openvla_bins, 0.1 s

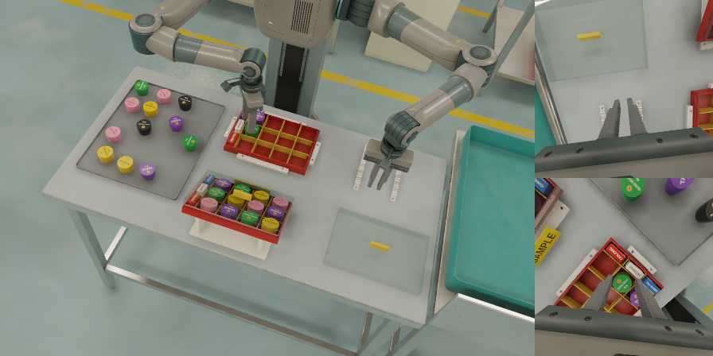R -63 -187 1610, -8 58 81, -28 -80 54, 52. L 330 18 1465, -9 57 81, -95 -30 11, 17. Base. Camera 1277, 8 -57 -81

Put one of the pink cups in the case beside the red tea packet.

107 128 125 127 132 133 104 128 128 128 128 128 128 34 128 128 128
